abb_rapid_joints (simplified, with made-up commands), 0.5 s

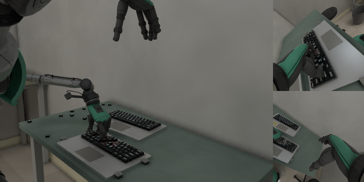R joints 10 123 29 115 113 -72 39, 418 -264 454, 0 0 -100, 100 0 0, 96, tips 15 -12 123, 21 106 124, 4 106 125, -13 107 122, -28 104 102. L joints 67 30 -76 80 94 -62 -49, 489 20 24, -5 4 -100, 0 100 4, 25, tips 17 -18 108, 17 -74 108, 6 -44 72, -10 -41 63, -22 -40 57. Torso joints 268. Base. Camera -89 -810 500, 67 69 -26, 72 -69 2
T_ROB_R: MoveAbsJ [10.4,123.3,29.3,115.0,113.1,-72.1,38.8], v10, fine, tool0;
T_ROB_R: g_MoveTo 96.0;
T_ROB_R: Set_thumb [14.9,-12.0,123.1];
T_ROB_R: Set_index [21.1,105.6,124.2];
T_ROB_R: Set_middle [3.9,106.3,125.3];
T_ROB_R: Set_ring [-12.6,106.7,121.6];
T_ROB_R: Set_little [-28.1,104.4,102.2];
T_ROB_L: MoveAbsJ [66.9,29.8,-76.2,79.8,93.9,-61.6,-49.3], v10, fine, tool0;
T_ROB_L: g_MoveTo 25.3;
T_ROB_L: Set_thumb [16.6,-18.4,107.6];
T_ROB_L: Set_index [16.7,-73.6,108.1];
T_ROB_L: Set_middle [6.1,-43.8,72.0];
T_ROB_L: Set_ring [-9.6,-41.2,63.2];
T_ROB_L: Set_little [-21.9,-40.0,57.3];
Set_torso [268.4];
Set_base [0.0,0.0,0.0];

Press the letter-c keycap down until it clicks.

T_ROB_L: MoveAbsJ [67.7,30.6,-76.9,79.8,94.2,-62.7,-49.2], v30, fine, tool0;
T_ROB_L: g_MoveTo 28.1;
T_ROB_L: Set_thumb [16.3,-18.5,107.0];
T_ROB_L: Set_index [16.7,-74.8,107.8];
T_ROB_L: Set_middle [6.1,-43.1,73.5];
T_ROB_L: Set_ring [-9.6,-40.2,65.4];
T_ROB_L: Set_little [-21.0,-39.0,59.5];
